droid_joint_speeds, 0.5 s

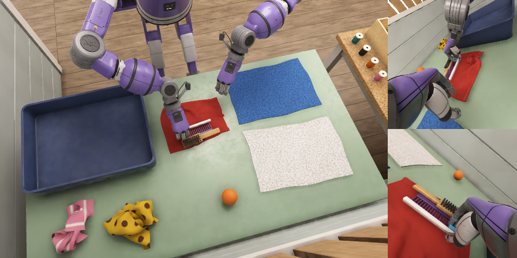R joints 123 29 -125 102 42 -51 92, 560 -76 23, 1 -3 -100, 99 14 1, 16, tips 16 32 124, 21 63 125, 4 63 125, -12 58 122. L joints 106 66 -94 132 55 -50 36, 427 135 87, 0 0 -100, -76 65 0, 33, tips 15 -23 125, 21 -71 126, 4 -71 125, -13 -72 122. Torso joints 404. Base. Camera 955 -135 1040, -36 10 -93, 25 97 1

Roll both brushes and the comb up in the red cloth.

[-0.01, 0.01, 0.00, 0.02, -0.02, -0.01, 0.01, 0.79, -0.003, -0.051, 0.019, 0.002, 0.038, 0.012, -0.001, 0.020, 0.007, 0.000, 0.005, 0.000, 0.00, 0.00, 0.00, 0.00, 0.00, 0.00, 0.00, 0.65, 0.000, 0.000, 0.000, 0.000, 0.000, 0.000, 0.000, 0.000, 0.000, 0.000, 0.000, 0.000, 0.000, 0.000, 0.000, 0.000]
